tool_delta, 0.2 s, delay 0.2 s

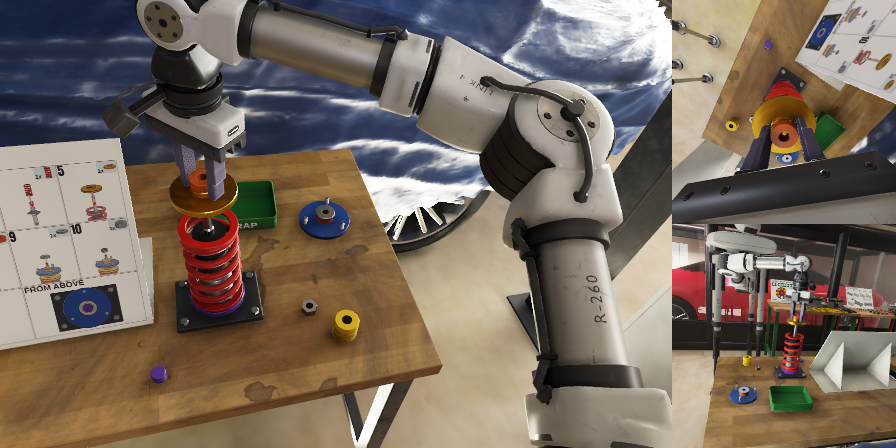R -132 426 460, -1 100 0, -86 -1 50, 34. Camera 1446, 7 73 68, 99 -10 0

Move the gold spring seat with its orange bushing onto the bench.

R488494444500500504485
